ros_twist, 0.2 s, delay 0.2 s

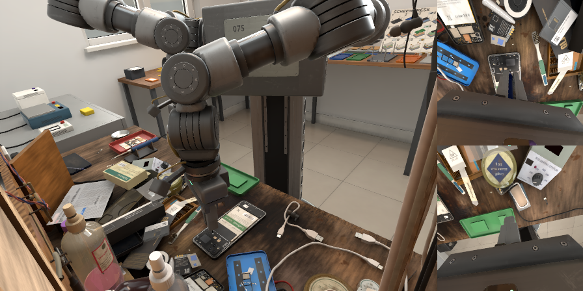R 367 -140 92, 0 0 -100, -42 -91 0, 0. L 570 -5 45, 0 0 -100, -68 -73 0, 8. Base. Camera 915 199 425, -80 -38 -47, -37 92 -11

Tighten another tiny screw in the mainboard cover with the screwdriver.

right_twist: {linear: {x: 0.000, y: 0.000, z: 0.000}, angular: {x: 0.00, y: 0.00, z: 0.00}}
right_gripper: {position: 0.000}
left_twist: {linear: {x: -0.001, y: -0.003, z: -0.001}, angular: {x: 0.00, y: 0.00, z: 2.11}}
left_gripper: {position: 0.000}
cmd_vel: {linear: {x: 0.000, y: 0.000}, angular: {z: 0.00}}
